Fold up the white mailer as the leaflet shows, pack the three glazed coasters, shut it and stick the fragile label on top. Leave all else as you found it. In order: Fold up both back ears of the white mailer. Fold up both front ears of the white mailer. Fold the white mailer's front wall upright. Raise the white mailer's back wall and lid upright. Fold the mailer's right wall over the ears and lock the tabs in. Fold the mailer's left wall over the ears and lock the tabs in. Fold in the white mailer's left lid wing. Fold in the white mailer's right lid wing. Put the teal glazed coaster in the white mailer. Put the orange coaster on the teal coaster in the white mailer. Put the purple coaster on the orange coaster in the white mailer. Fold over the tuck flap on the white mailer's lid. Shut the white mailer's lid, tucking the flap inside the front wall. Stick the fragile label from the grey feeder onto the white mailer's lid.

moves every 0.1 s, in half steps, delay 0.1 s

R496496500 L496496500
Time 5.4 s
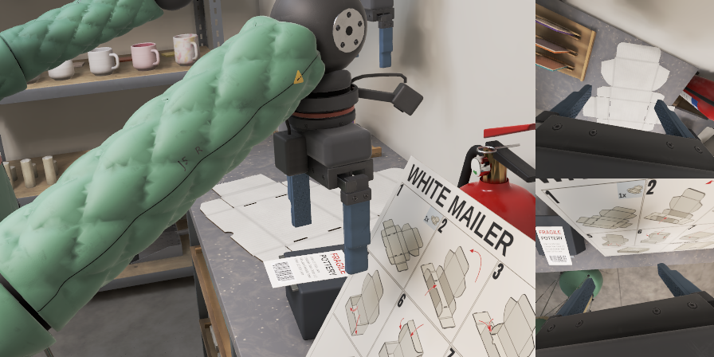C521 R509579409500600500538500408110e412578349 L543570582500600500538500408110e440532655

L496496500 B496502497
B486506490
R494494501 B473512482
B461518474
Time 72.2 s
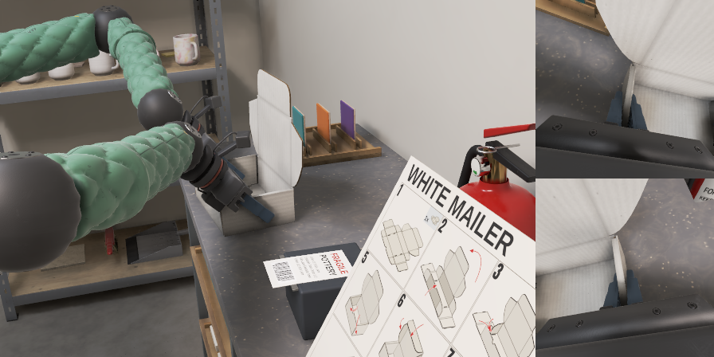C521 R491627538565572523533501406009e432561404 L476626585563575522533500406010e395559687

L498510498
L500512498500500498500
L502516498503500496500
L506520501503500494500
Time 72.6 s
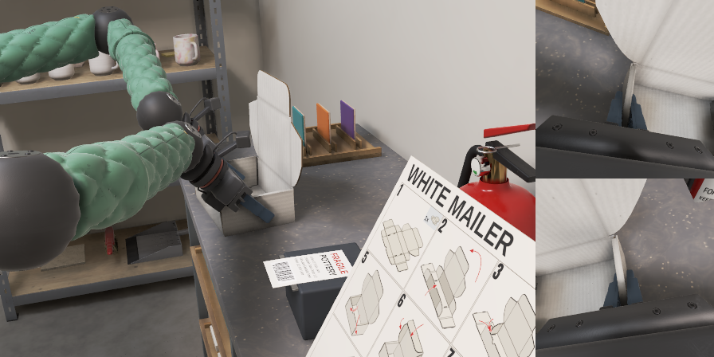C521 R491627538565572523533501406009e432561404 L476627585565573523533500406010e395560687

L508522501501500494500
L510524502501500492500
L512526502501500492500
L512526502501502492500
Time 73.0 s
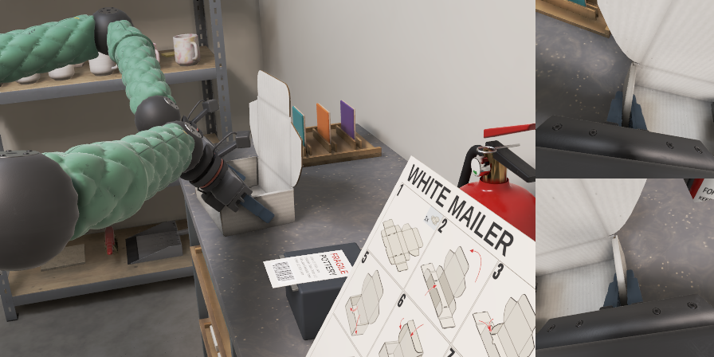C521 R491627537565572523533501405009e432561404 L477627585567571524534500406010e395560687

hold
L510524502
L510524502501500494500
hold
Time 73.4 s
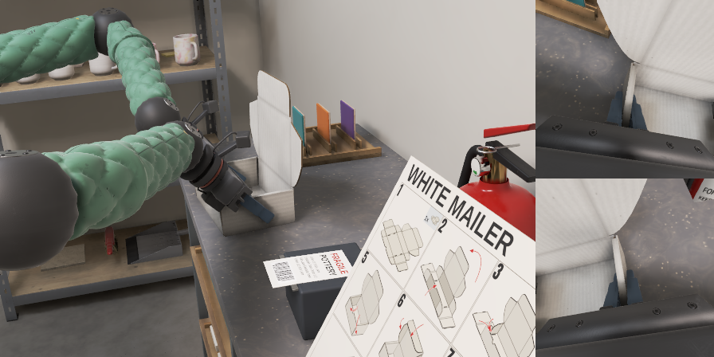C521 R491627537565573523533501405009e432561404 L477627585567570523533500406010e396561687

hold
hold
hold
L510524502501500494540
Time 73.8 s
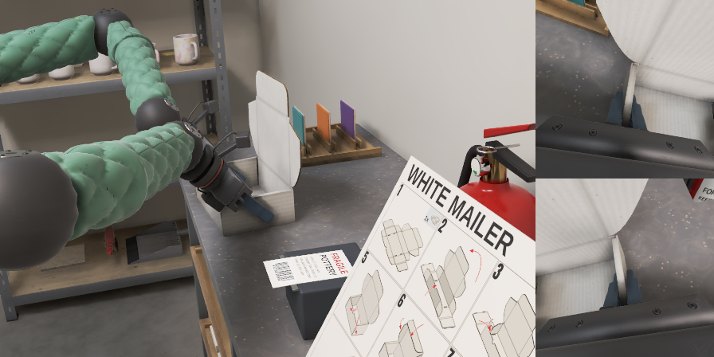C521 R491627537565572523533501405009e432561404 L477627585567571523533500406010e396561687

L510524502503500492540
L510524504503500492540
L510524504503498492525
L508520503503498494500
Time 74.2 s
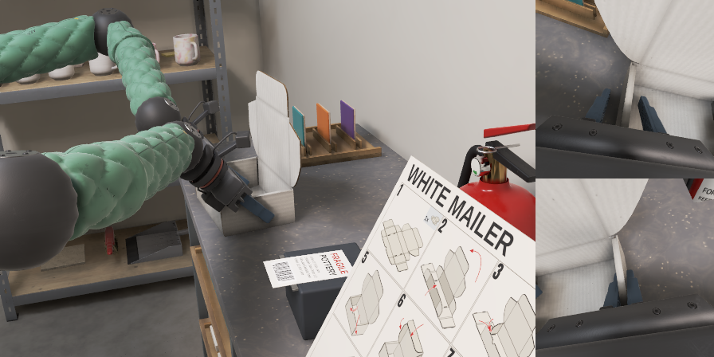C521 R491627537565572523532501405009e432561404 L477627585567571522532499405058e395561687

L504516503502498498500
L500510502500498502500
L496498499499498506500
L496484499
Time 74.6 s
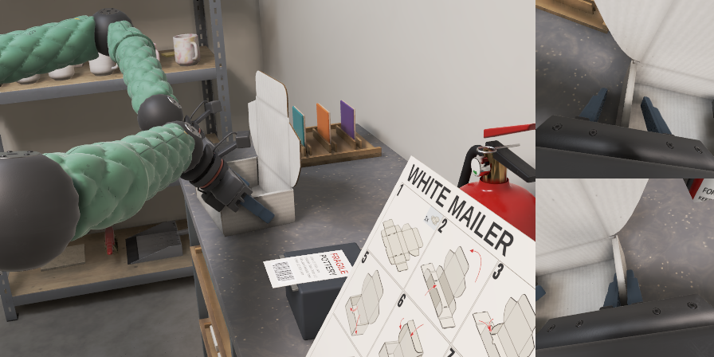C521 R491627537565572523532501405009e432561404 L477628585563575521532499405060e395560687

L496468499
L496436501e499468496
L497408506498500498500e489454502
L499408518492504501500
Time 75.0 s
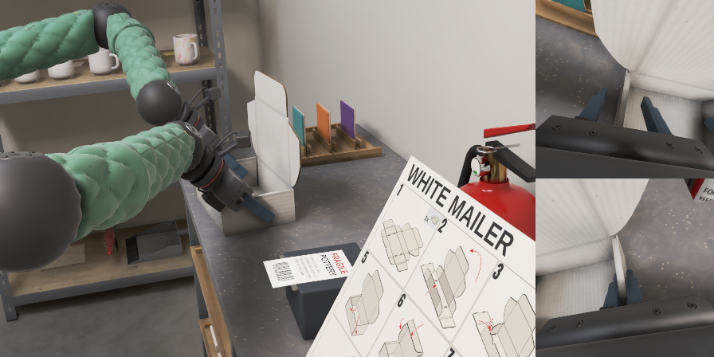C521 R491627538565572523533501406009e432561404 L476616585563574521533499405060e393553688

L500422536484510501500
L501440553478516500500
L502454561474520499500
L501462563472522499500
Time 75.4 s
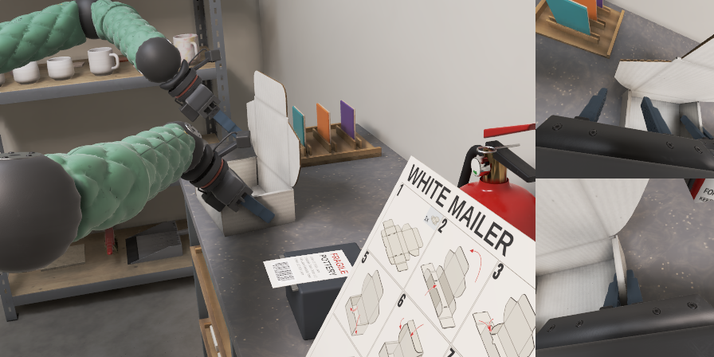C521 R491627538565572523533501406009e432561404 L477602595564577503522485404060e378552702

L501462563471522501500
L502460561471520501500
L502460557474520500500
L500474535482512499500e459510523
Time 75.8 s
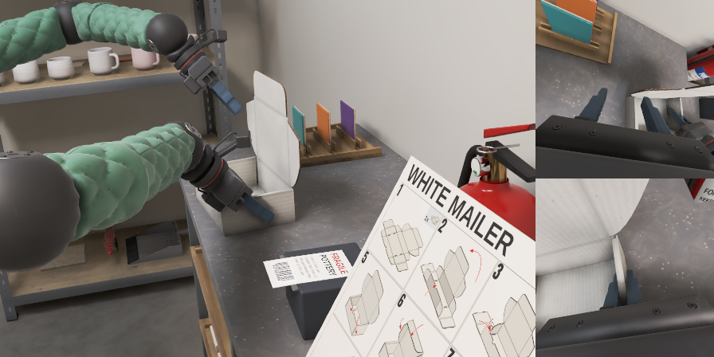C521 R491627538565572523533501406009e432561403 L477594608562575477507465406060e359557715

L500490512e491504505
hold
hold
hold
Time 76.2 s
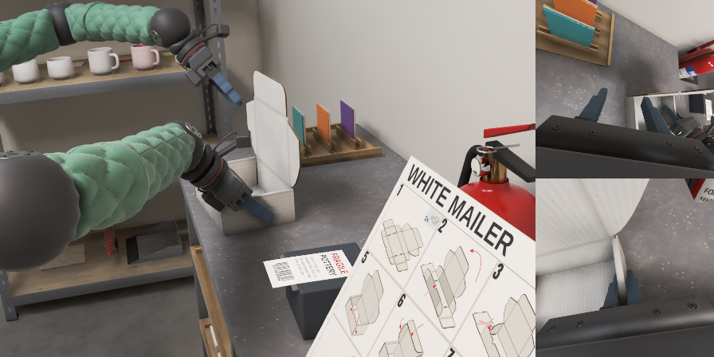C521 R491627538565572523533501406009e432561404 L478593610562574474506462408060e357557716

hold
L510516490500500500460
L524532480502502500460
L526536476502502500460
L521524475500500500463
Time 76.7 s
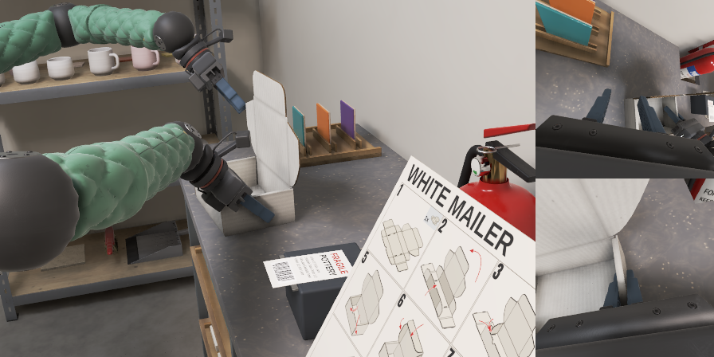C521 R491627538565572523533500406009e432561404 L481598607562574474505463407026e362559713

L510508477
L502494478
L499490480
L497490481
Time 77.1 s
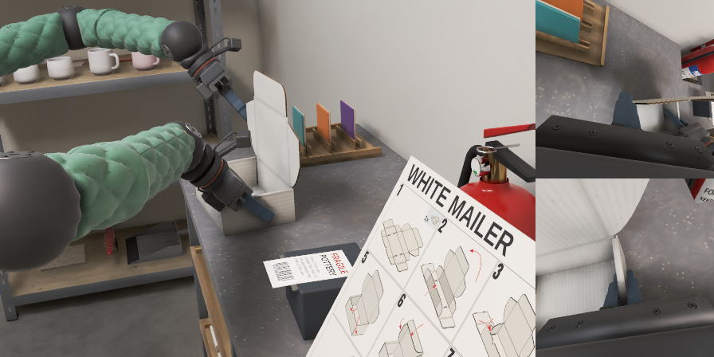C521 R491627538565572523533501406009e432561404 L483600603562574474506463407000e365559712

L483494481
L467500478e502496498
L458506474
L456510472
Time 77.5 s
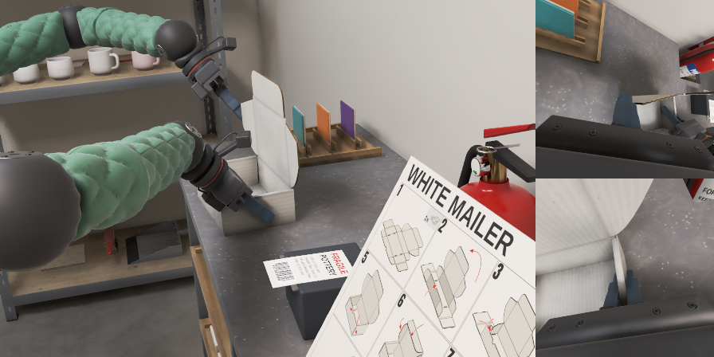C521 R491627538565572523532501405009e432561404 L480599600562574474506463407000e366558711

L461514469
L469512468
L479506466
L492498464
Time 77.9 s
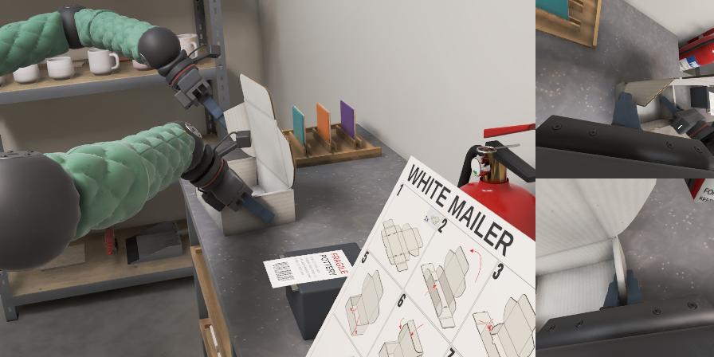C521 R491627538565572523533500406009e432561404 L472601594562574474506463407000e366559711

L505492458
L515488458
L521488459
L524488466
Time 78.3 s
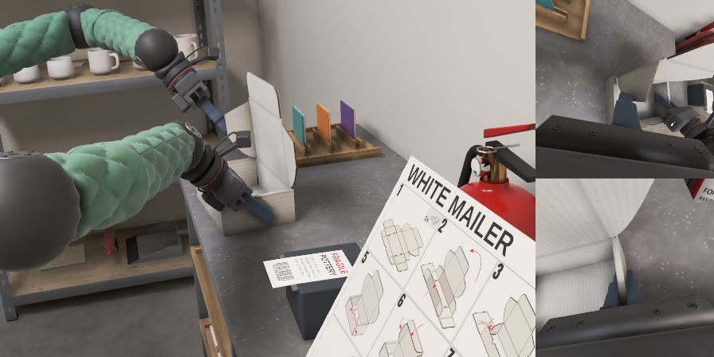C521 R491627538565572523533501405009e432561404 L473601586562574474506463407000e373558707

L525486474e535492472
L525484484
L530486489500500498500
L534490490
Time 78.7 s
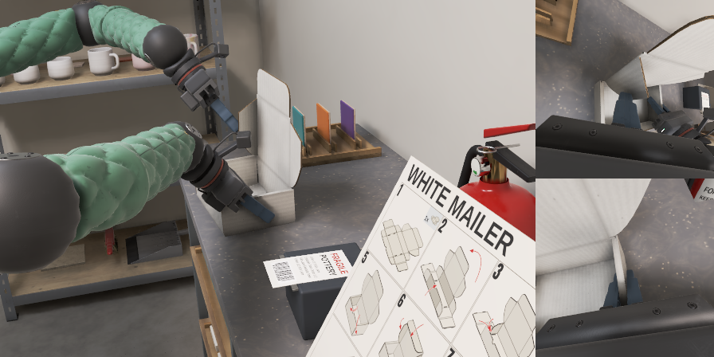C521 R491627538565572524533502405009e432561403 L480598580561575474506463407000e380556701

L539494495
L541496499
L542498505
L541500509
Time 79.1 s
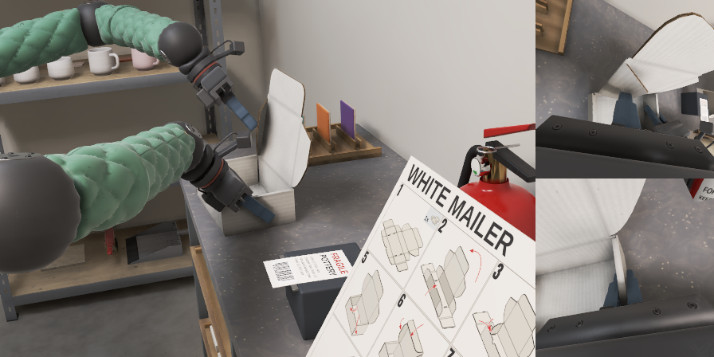C521 R491627537565572523532501405009e432561404 L488597579562574474506463407000e384556697

L535504510
L521506508
L475504492e500500500
L425500477
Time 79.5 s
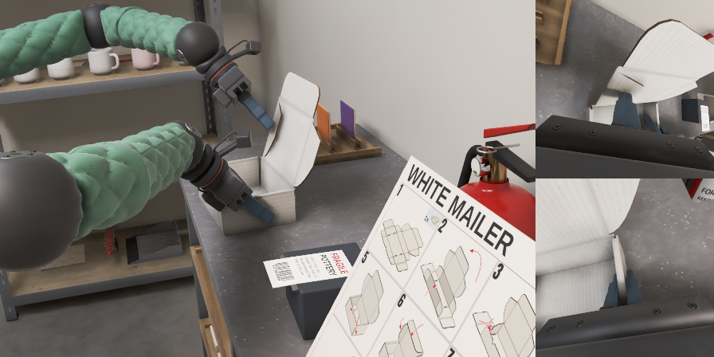C521 R491627537565572522532500405009e432561404 L495598580562574474506463407000e386557696

L396494482
L393492496502498500500
L409500500510492500500
L427512500520486499500
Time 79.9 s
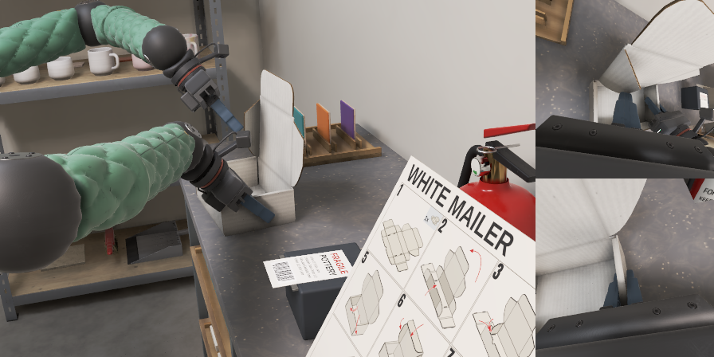C521 R491627538565572523533501406009e432561404 L473598578563574476507464407000e379555701

L438520495526482500500e526474476
L442522496526480500500e534472465
L453522500526480500500
L467528504526482502500
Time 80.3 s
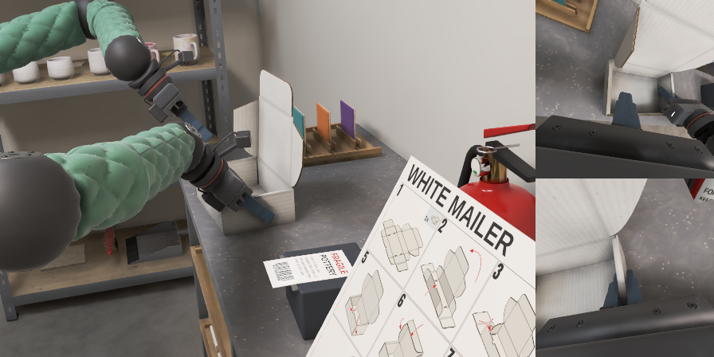C521 R491627538565572523533501406009e432561404 L461603577565576498519481404000e385549695

L494534513528480501500
L515534517526482500500
L514522511516488501500
hold
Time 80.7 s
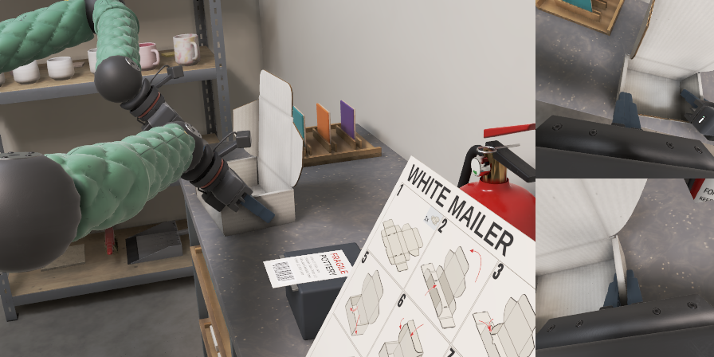C521 R491627538565572523533501406009e432561404 L461610580563575521532500405000e393547687

hold
L498496502
hold
hold
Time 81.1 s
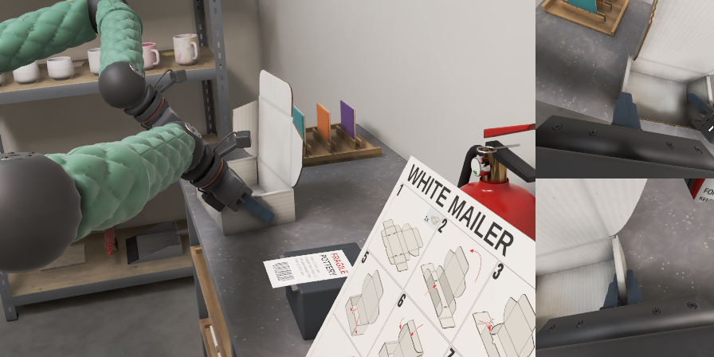C521 R491627538565572523533501406009e432561404 L461610580563575522533501406000e393547687

L500500502
hold
L500498502
hold
hold
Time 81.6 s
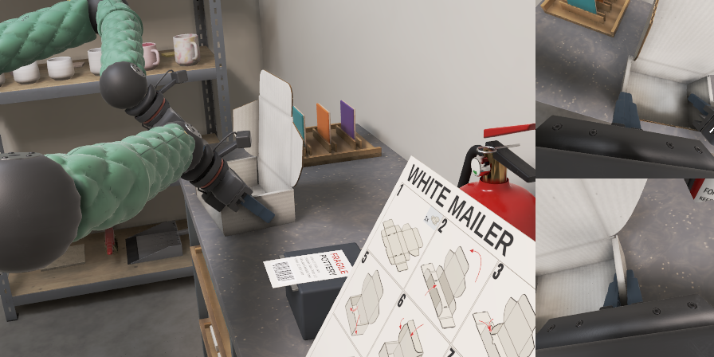C521 R491627538565572523533501406009e432561404 L461610580563575522533501406000e393548687

hold
R496502501500500500531 L498498500500500500530
R493498503500500502500 L502502502
R490494500500500502500 L523526510
R490488498500500502500 L546552518500500498500
R496476501 L555566522
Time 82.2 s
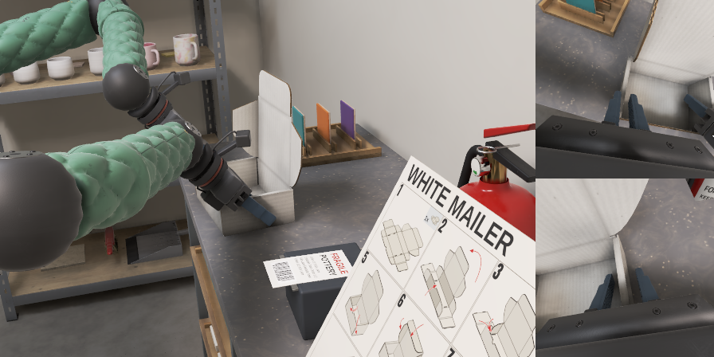C521 R490627537564573523533501405040e432560404 L465615581563575522533501406030e394551687

R502460502 L553564521
R502434502 L538544517
R502410498e494462497 L520526512
R510412488505494505500e483462483 L509510506499502496500
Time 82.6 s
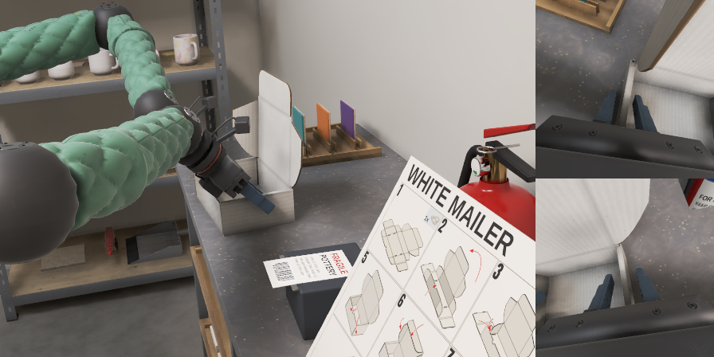C521 R491617538564574523533501406040e431555403 L476627585563574523533501406030e395557687

R524424476512488510500 L506508503
R539446464518482515500 L506508503501500496500
R543460461519480518500 L506508503503500494500
R546462457521480518500 L506508503
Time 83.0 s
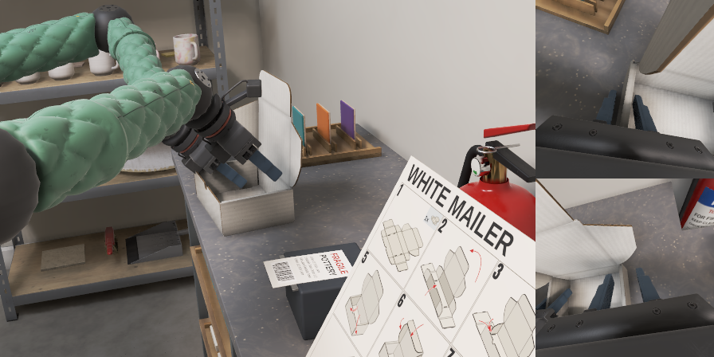C521 R495603533556576534540511409040e425552395 L477628586564573522533500405030e395558687

R546460457523480518500
R546460457523480518500
R539462462520480516500
R524474478513488508500e497508495
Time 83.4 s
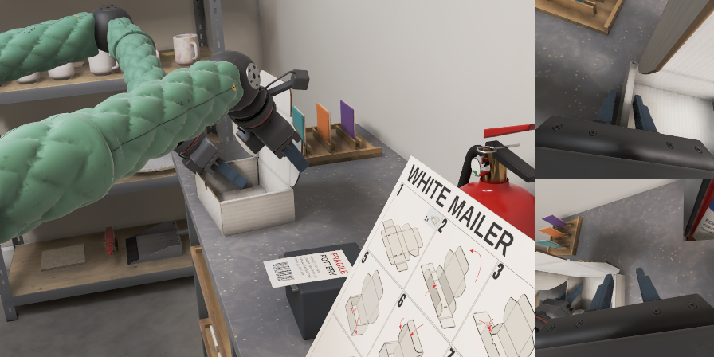C521 R507594522537575555551534421040e417557385 L477628585565573522532500405030e395559687

R505490495e505504505
Re507502507
R498498502
hold
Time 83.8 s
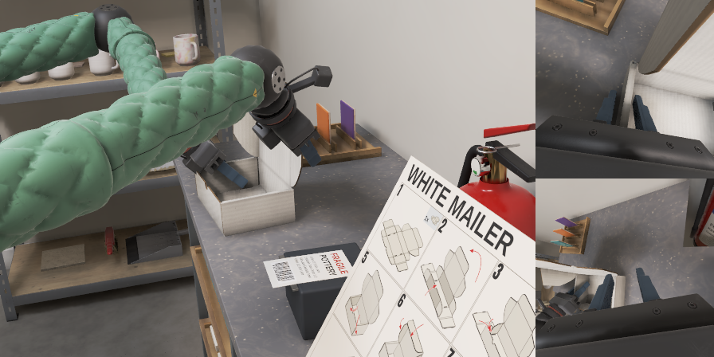C521 R509592520533573560553538424040e417556385 L477628586564573522532500405030e395559687

hold
hold
hold
R497498504
hold
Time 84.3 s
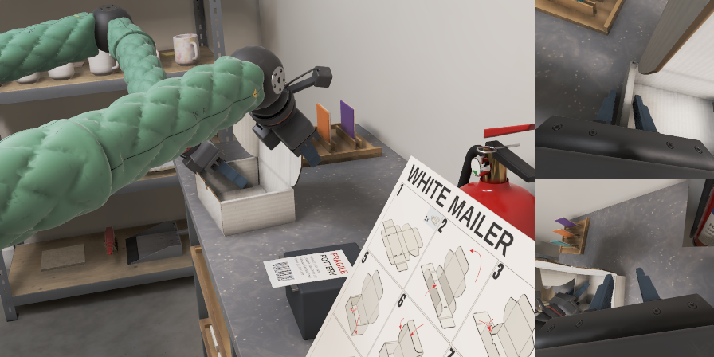C521 R509592520533573559553538424040e417556385 L477628585564573522532500405030e395558687

hold
hold
R505516517500500502460 L501508504501500494470
R513534533498500502500
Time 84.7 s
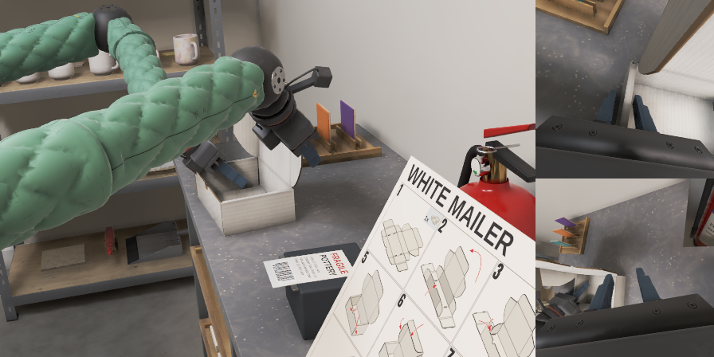C521 R509593520533573559553538424040e417556385 L477628586564573522532500405030e395558687

R512538539
R506526534498502500500
R495510528
R485504530 L502508500501500496500
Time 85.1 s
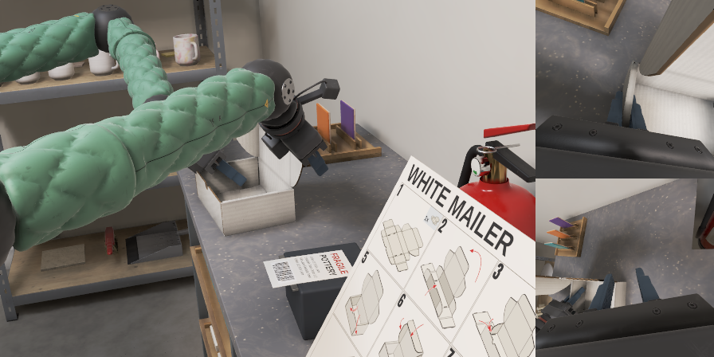C521 R512599526534574559551538423037e422558390 L477628586564573523533500406009e395559687

R483502530498498502500
R484496522
R475492506
R460496499e493496493
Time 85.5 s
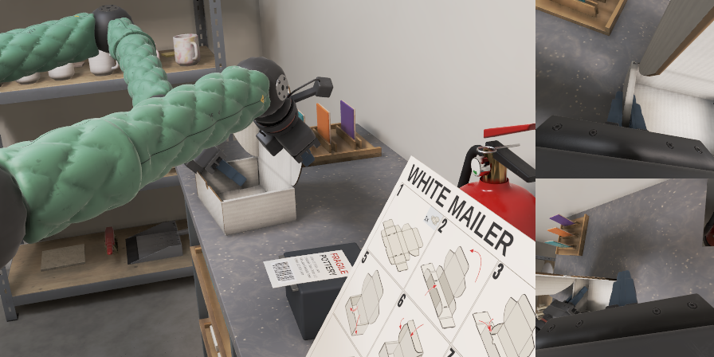C521 R509599531533574558552537423000e423557392 L477628586564573523533500406009e395559687

R452502498
R448506497
R447510501
R452510506
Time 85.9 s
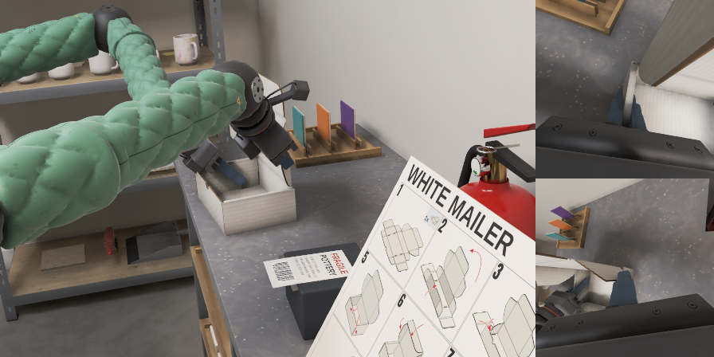C521 R498600529533574558552537423000e419557387 L477628586564573523533500406009e395559687

R463506516
R473498526
R481490537e522488526
R488486545
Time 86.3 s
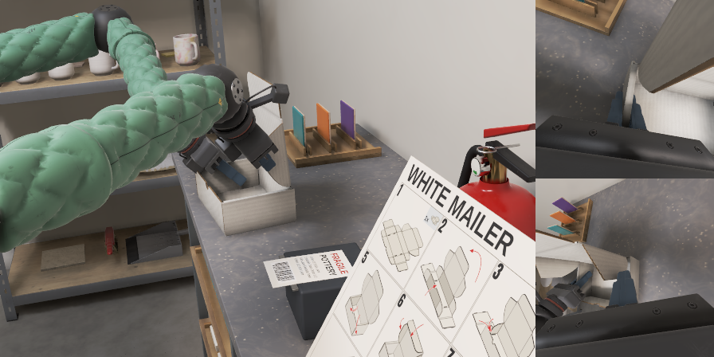C521 R492600534533574558552537423000e420556388 L477628586564573523533500406009e395559687

R492488547
R496490546
R506486538
R511484528
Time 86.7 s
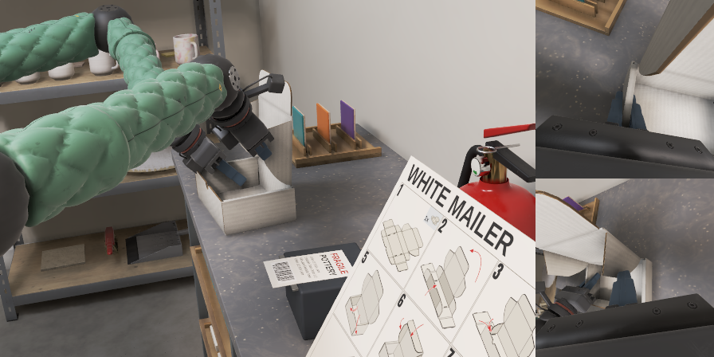C521 R492599543533575558552537423000e424554394 L477628586564573522533500406009e395559687

R515488529
R519492534
R527496531e528500539
R532498528e526496539
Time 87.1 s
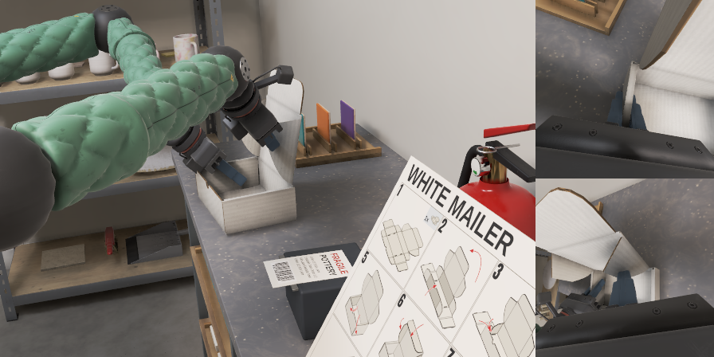C521 R496597549533575558552537423000e428553400 L477628586564573522533500406009e395559687

R535500522e524504537
R535504520e523512532
R532506516
R520508512
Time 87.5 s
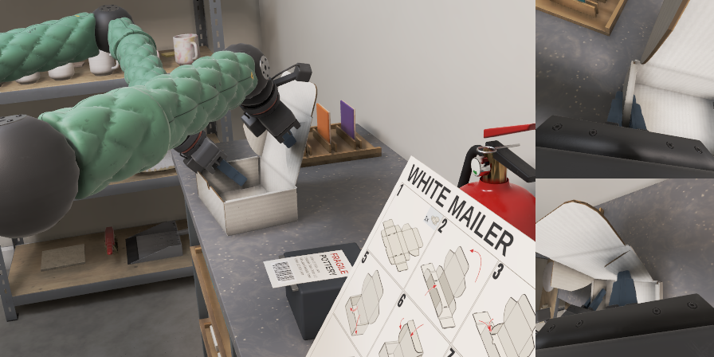C521 R504598553533575558552538423000e432553406 L477628586564573523534500406009e395558687

R474504496
R427500475e476502461
R407494451e460498440
R407486439
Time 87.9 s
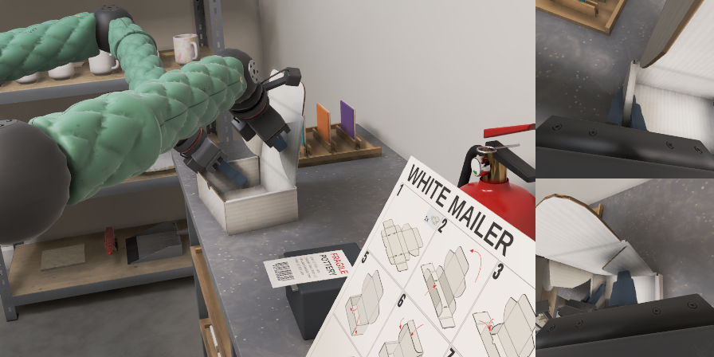C521 R493599548533574558552537423000e428553399 L477628586564573523533500406009e395558687

R416472447
R425462465
R452472484
hold
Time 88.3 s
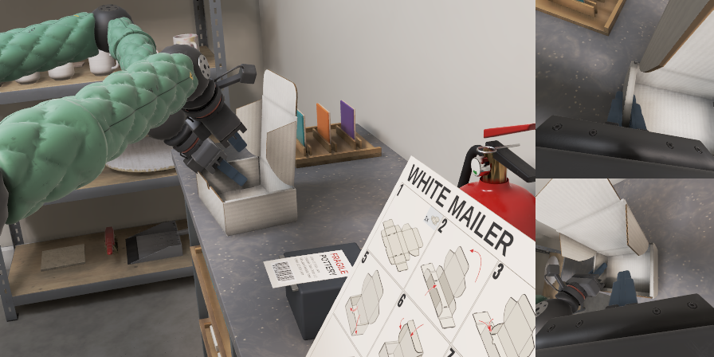C521 R479593540533574558552537423000e421552390 L477628586564573522533500406009e395558687

hold
hold
hold
hold
R490464508492504501540e512468522 L500506500500500498531
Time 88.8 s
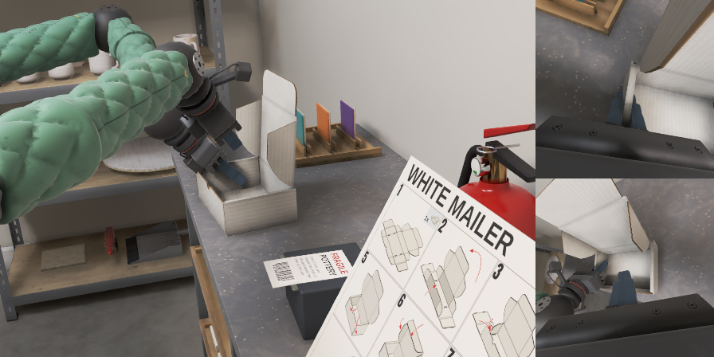C521 R479593540533574558552538423000e420552389 L477628586564573522533500405009e395558687

R485436516481506503500 L500502500500500500500
R479446525473510503500 L496498499500500500500
R476476530468514507500 L490488498500500500500
R474490530464514506500 L466460488
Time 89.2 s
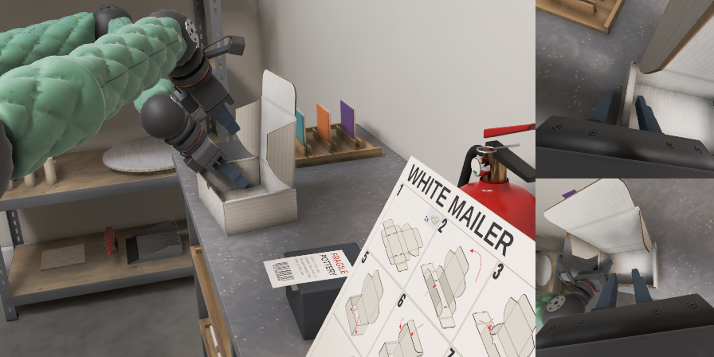C521 R476584544534583545546527415040e425539400 L477628586563574522533500406040e395558687

R473492530464514506500 L439428479e493464503
R469490527464514506500 L429414478e492452501
R471490525466514506500 L433416486498496502500
R483494517479510503500 L458434517491484505500
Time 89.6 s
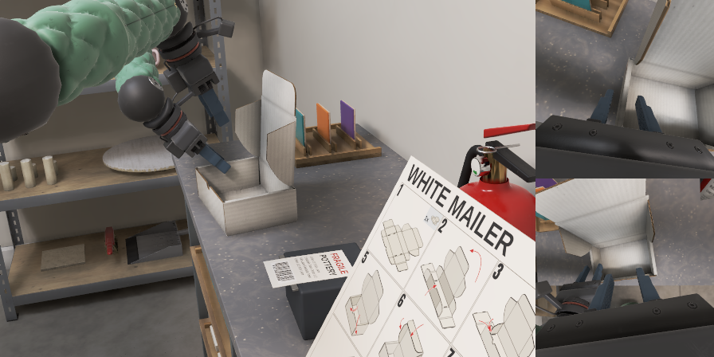C521 R470583549533593518536505407040e432526418 L465613581563574522533500405040e393548688

L490456549486472508500
R500500500498500500500 L510472563484468509500
L517478564484466509500
L523480567484466509500
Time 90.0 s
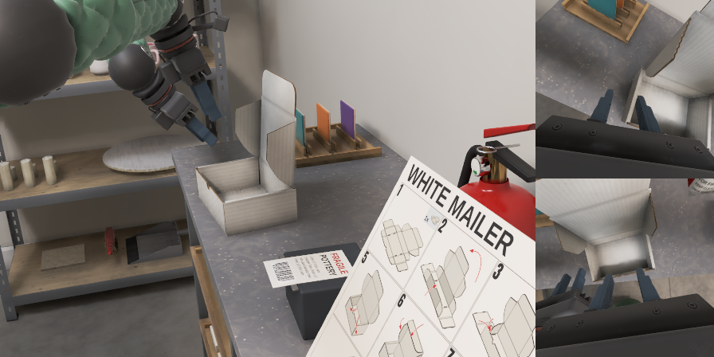C521 R469582551533594511533500406040e433524421 L463605590556579525548494412040e387547693

L526480563482466509500
L530480560482466509500
L533482558484468509500
L537482555484468509500e497506504
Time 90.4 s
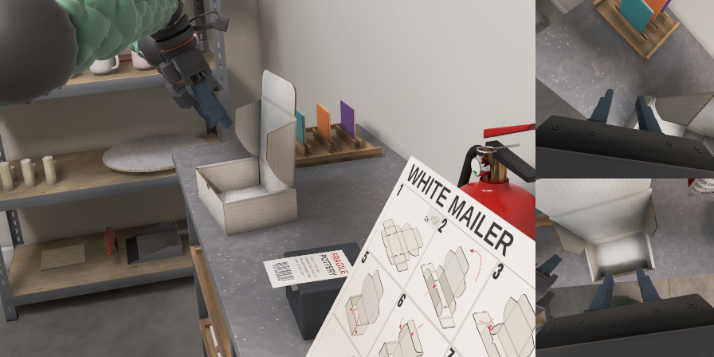C521 R469582551533594511533499406040e433524421 L470601605541587527572487431040e381549699

L539482554484466509500e500504502
L540480550484466507500
L540482548485468507500
L546482549484468509500
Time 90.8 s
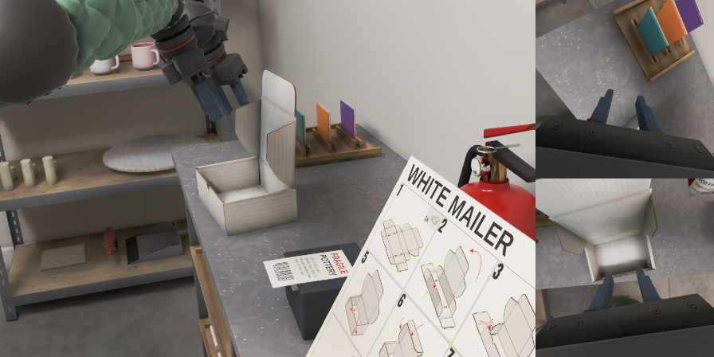C521 R469582551533594511533499406040e433524421 L478598616530592525586486450040e381549699

L549484547484466509500
L548486541485468507500
L550486539485468507500
L552486539484468509500
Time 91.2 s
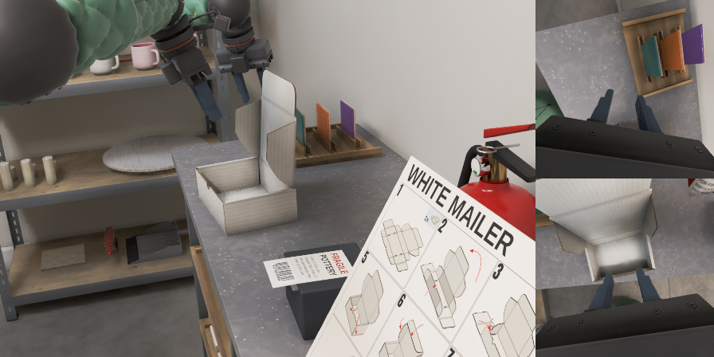C521 R469582551533594511533499406040e433524421 L490595627516597518597488478040e384551697

L552484539482466509500
L552484537485466507500
L552484537484468507500
L552484537485468507500e539504462
